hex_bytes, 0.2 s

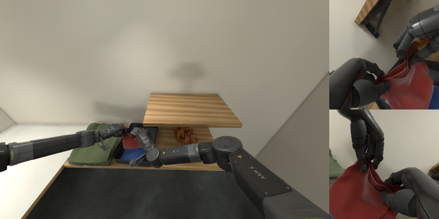R -157 557 458, -33 75 57, -37 -66 65, 0, tips 17 64 118, 21 78 126, 4 79 124, -13 78 122, -28 80 109. L -254 539 467, 20 92 33, -50 38 -78, 0, tips 23 -59 120, 21 -77 125, 5 -47 125, -13 -58 122, -28 -60 109. Base. Head 0 35. Camera 707, 0 58 81, 100 0 0

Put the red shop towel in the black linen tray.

77B8738D2800800800FFF80080080080080080080080080080080080080080080077A75A89980B800813FFF800800800800800800800800800800800800800800800800800800800800
